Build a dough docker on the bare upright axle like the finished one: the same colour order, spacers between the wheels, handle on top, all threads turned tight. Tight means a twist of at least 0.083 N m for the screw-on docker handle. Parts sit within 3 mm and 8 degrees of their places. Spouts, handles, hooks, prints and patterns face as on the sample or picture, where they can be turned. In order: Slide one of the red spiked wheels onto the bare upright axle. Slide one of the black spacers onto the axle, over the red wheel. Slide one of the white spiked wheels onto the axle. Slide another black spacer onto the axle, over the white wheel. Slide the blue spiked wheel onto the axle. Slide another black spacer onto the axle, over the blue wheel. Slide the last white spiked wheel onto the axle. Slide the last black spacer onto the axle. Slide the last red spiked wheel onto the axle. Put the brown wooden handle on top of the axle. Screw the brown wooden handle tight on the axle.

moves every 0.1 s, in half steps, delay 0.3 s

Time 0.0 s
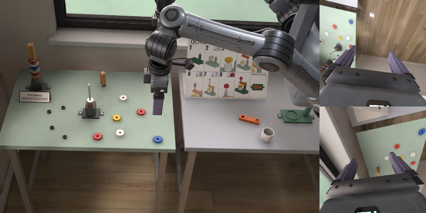C546 R526779621500600500503500400094e590692654 L519734484500600500503500400094e594672476

hold
B500500503
B500500511
B500500523
B500500534
B500500545
B500500554
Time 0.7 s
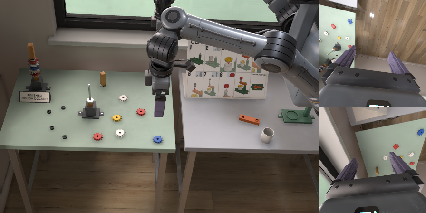C546 R524779618500600500505500400094e588692653 L521734481500600500505500400094e595672475

B500500561
B500500567
B500500572
B500500575
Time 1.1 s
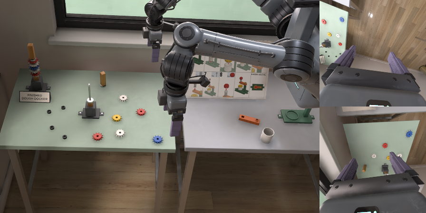C546 R516779596500600500520500402094e575692642 L532734460500600500520500402094e606672467

B500500577
B500500577
B500500574
B500500570
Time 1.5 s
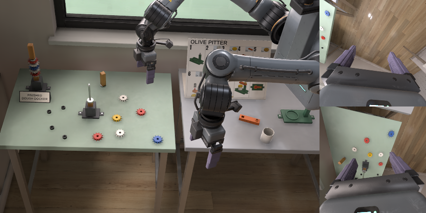C546 R509779561500600500541500409094e557692620 L556734433500600500541500409094e625672456

B500500565
B500500558
B500500549
B500500539
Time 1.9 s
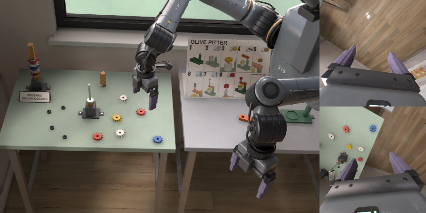C546 R510779526500600501560500420094e544692593 L585734411500600500560500420094e648672449

B500500529
B500500518
B500499508
B504491501
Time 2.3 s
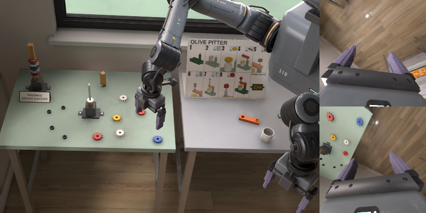C546 R515779505500600500571500430094e539692574 L605734401500600500571500430094e664672448

B510478499
B516464500
B519456500
B519456500
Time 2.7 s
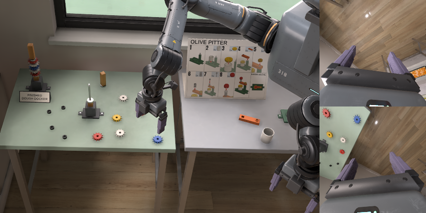C546 R515779502500600500573500431094e537692570 L606734401500600500573500431094e666672448

B516463500
B511475501
hold
hold
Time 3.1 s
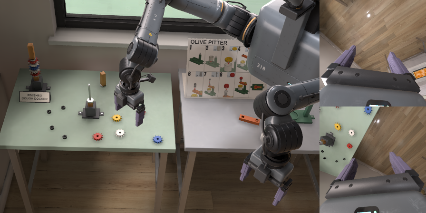C546 R495779509500600500573501431094e519692577 L586734408500600500573500431094e648672455

hold
hold
hold
hold
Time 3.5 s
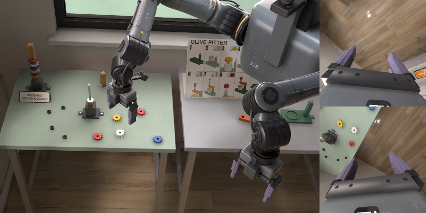C546 R491779510500600500573500431094e512692579 L583734409500600500573500431094e641672457

hold
E491500
E467501
E435503
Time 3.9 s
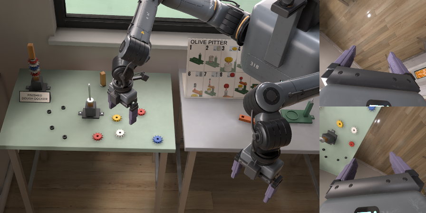C546 R491779510500600500573500431094e513692579 L583734409500600500573500431094e641672457

E402504
E377505
E365505
E367505
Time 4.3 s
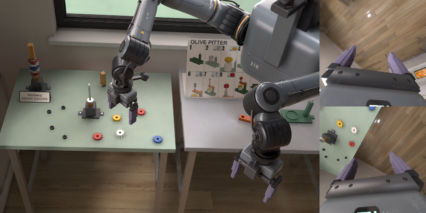C546 R491779510500600500573500431094e512692579 L583734409500600500573500431094e641672457

E383505
E412504
E448502
hold
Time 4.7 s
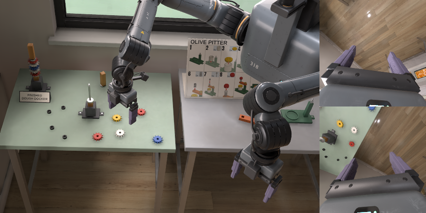C546 R491779510500600500573500431094e512692579 L583734409500600500573500431094e641672457

hold
hold
hold
hold
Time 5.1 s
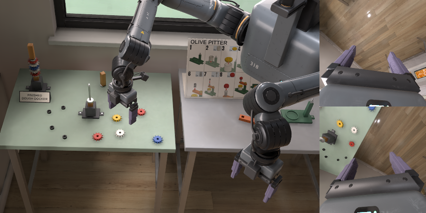C546 R491779510500600500573500431094e512692579 L583734409500600500573500431094e641672457

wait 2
R496498493499500502500
R490496480495498506500
R482494462491498511500e498510486
R473488444486498517500e494520481
R465482427484498522500e494526475
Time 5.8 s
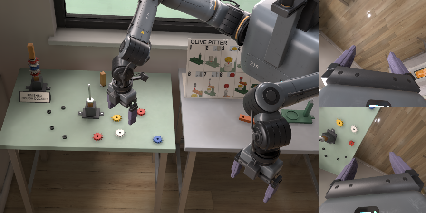C546 R490778509498600499573501431094e512692579 L583734409500600500573500431094e641672457

R459476412478500525500e497528468
R454470403475504528500e498530465
R449464400474506531500e497538463
R443460402472510531500e497544461
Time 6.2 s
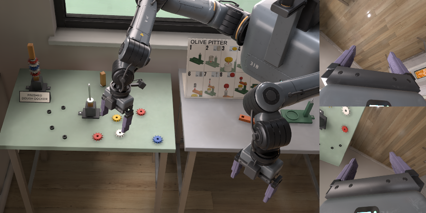C546 R484775495485598489574503432094e512696575 L583734409500600500573500431094e641672457

R440460412471516530500e498550459
R436462427473522527500e500554465
R432472447476528524500e502558464
R431486471479534521500e502558466
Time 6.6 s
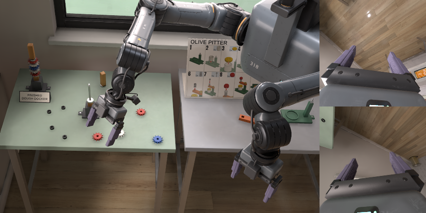C546 R472767474463588472568505427094e511704566 L583734409500600500573500431094e641672457

R431504494486538517500e505564467
R436522515491540511500e504564472
R442542536498542507500e510562478
R451556552503542503500e509560481
